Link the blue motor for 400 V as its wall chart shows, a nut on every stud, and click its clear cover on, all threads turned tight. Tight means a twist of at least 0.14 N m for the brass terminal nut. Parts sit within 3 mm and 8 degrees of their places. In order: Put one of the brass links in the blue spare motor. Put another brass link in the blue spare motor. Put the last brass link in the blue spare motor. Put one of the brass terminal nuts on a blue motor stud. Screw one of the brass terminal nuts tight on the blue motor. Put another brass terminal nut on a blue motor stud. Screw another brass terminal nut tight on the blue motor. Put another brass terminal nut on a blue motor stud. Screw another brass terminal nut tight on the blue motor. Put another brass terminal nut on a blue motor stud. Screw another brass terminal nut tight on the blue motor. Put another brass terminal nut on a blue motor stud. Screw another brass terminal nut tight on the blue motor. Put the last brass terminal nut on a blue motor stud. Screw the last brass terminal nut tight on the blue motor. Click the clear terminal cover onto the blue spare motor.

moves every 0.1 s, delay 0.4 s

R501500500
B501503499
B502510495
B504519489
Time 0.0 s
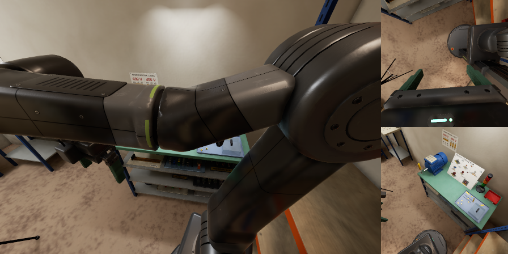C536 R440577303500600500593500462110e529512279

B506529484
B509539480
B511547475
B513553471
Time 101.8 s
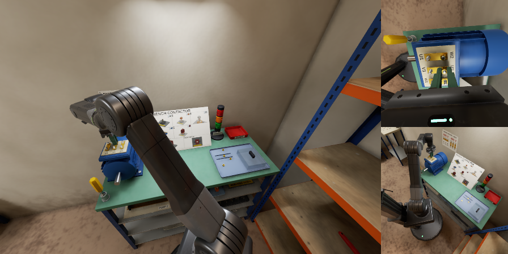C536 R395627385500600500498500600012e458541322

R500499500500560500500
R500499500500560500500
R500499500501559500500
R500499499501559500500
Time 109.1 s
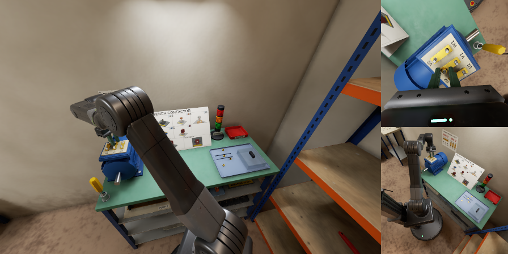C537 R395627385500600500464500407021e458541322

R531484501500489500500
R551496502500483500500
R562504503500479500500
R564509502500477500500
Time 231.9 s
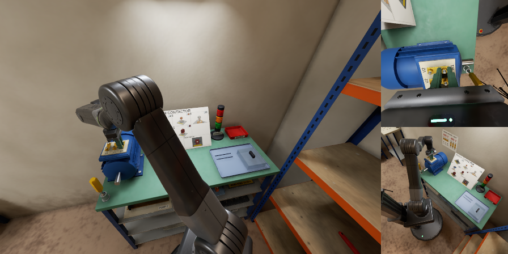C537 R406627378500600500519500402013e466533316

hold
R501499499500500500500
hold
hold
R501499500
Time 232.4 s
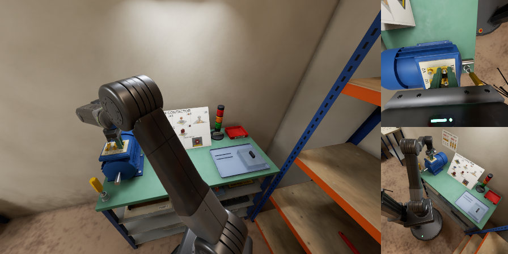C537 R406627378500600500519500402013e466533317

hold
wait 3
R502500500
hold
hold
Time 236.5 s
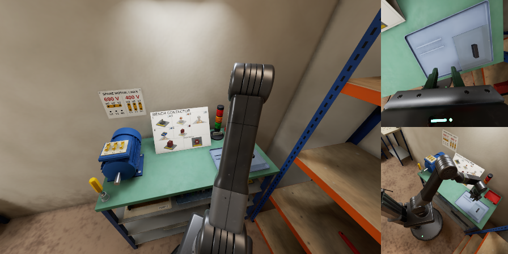C537 R576649402499600500600501500032e541533341

R516519501501494500500
R505510500
R500503500500499499500
hold
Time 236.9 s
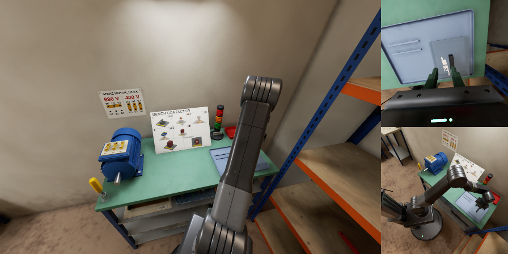C537 R597660404500600499599500517032e553544349

hold
hold
hold
hold
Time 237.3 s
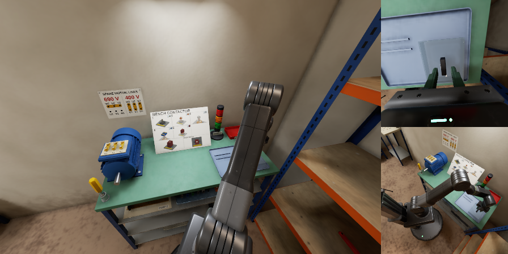C537 R600664405500600500598500521032e554546350

R498499499
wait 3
R499509500
R499518500500501500500
R499520499
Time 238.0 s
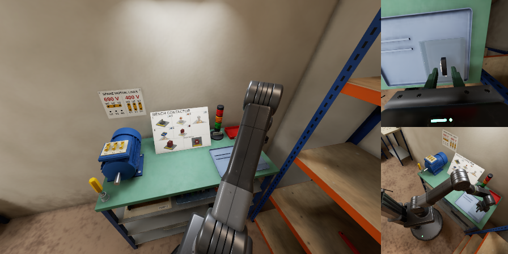C537 R599664405500600500598500521032e554546350

R499515499
R499508499
R500503499
hold
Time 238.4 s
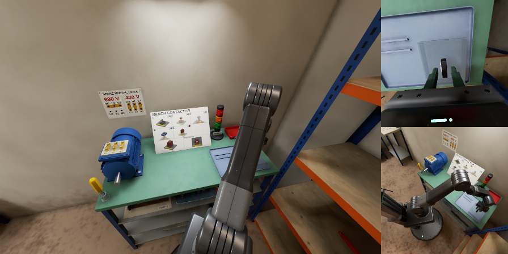C537 R599669405500600500598500520032e555549353

hold
R499499499500500500468
hold
hold
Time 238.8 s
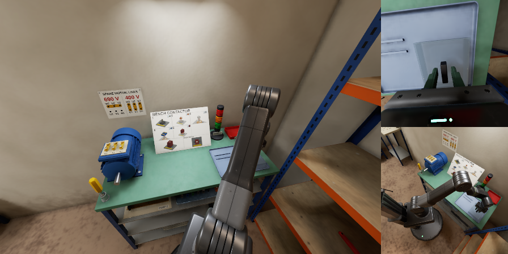C537 R599673405500600500598500520032e555550354

hold
hold
hold
hold
hold
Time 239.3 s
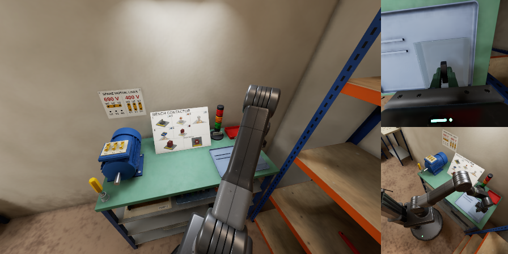C537 R599673405500600500598500520013e555550354

R499488500
R496476499500499500500
R483465497500497500500
R467460495500494500500
R454461494500491500500
R447466493500489500500
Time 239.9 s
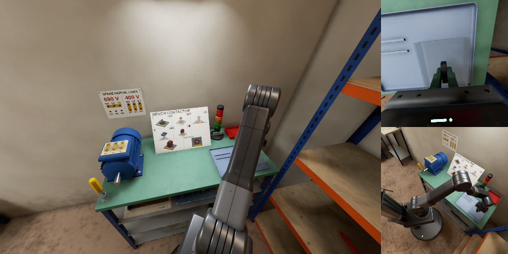C537 R598668405500600500598500521013e554547351

R444471493500489500500
R443473493500488500500
R442474493500487501500
R441475492500486501500
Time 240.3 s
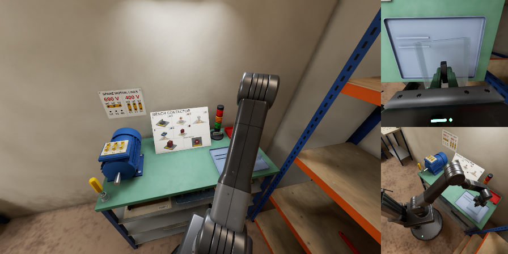C537 R581653402500600500595500532013e542535343

R441476492500486500500
R441477493500485500500
R441478493500485501500
R441479492500484501500
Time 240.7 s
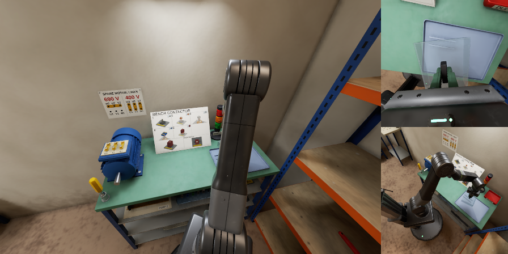C537 R556642400500600500587500550013e528526332

R440480492500484500500
R440480492500484500500
R440481492500484501500
R440481493500483501500
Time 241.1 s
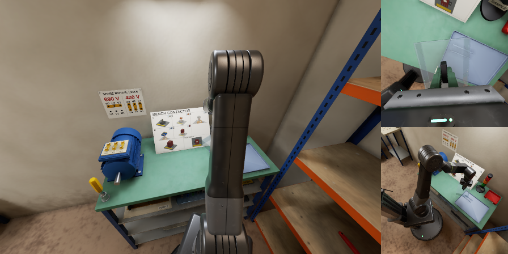C537 R531632397500600500573500568013e517520322

R440482493500483501500
R440482493500484501500
R439483492500484500500
R439483492500484500500
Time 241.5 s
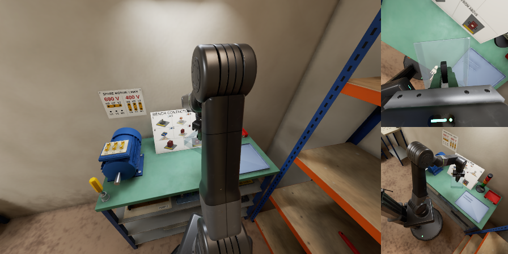C537 R505624394500600500555500584013e510517314

R439484493500485501500
R439484493500485501500
R439485493500486501500
R439486493500487501500
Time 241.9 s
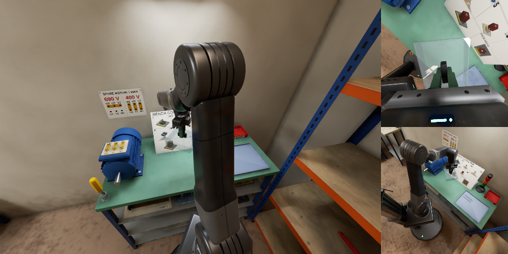C537 R483618391501600500536499593013e504517311

R439487493500487501500
R439488492500487500500
R439489492500488500500
R439490493500489501500
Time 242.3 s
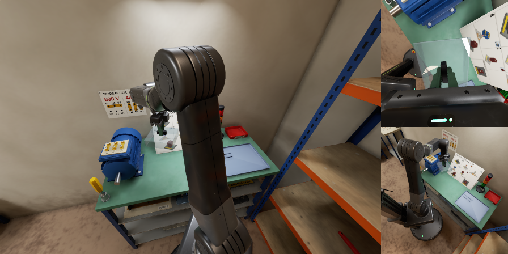C537 R453611387500600500513500599013e494519311

R439492493500490501500
R439495492500490501500
R442500492500491500500
R449504493500492500500
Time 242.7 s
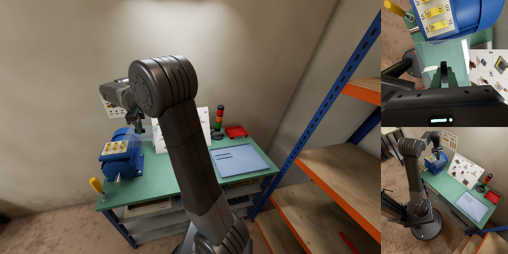C537 R430607385501600500497500600013e485522313

R464510495500495501500
R481513497500497501500
R494509499
R499502500
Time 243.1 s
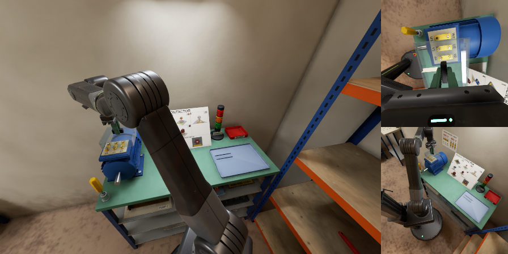C537 R402607381501600500481500598013e466533316

hold
hold
hold
hold
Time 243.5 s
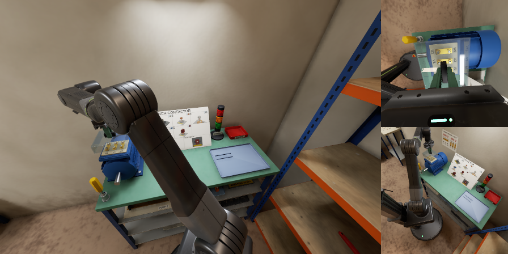C537 R396611381500600500478500598013e462536317

R503499500
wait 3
R501509499
R501519499
R501521499
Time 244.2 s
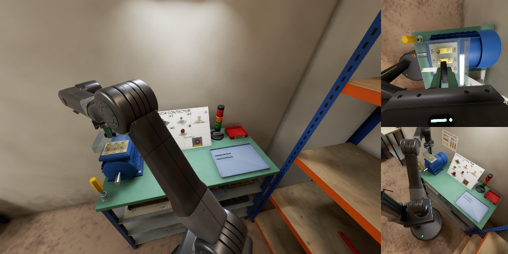C537 R397611381500600500479500598013e463536317

R501516499
R501513499
R501510500
R501505500
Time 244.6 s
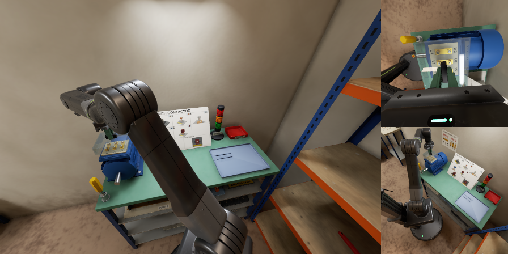C537 R397616381500600500479500598013e462537318

hold
R501501499
hold
R501502499
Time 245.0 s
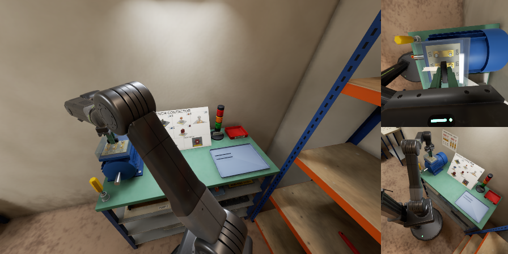C537 R396621381500600500479500598013e461537319

R501505499
R501508499
R501512499
R501515499
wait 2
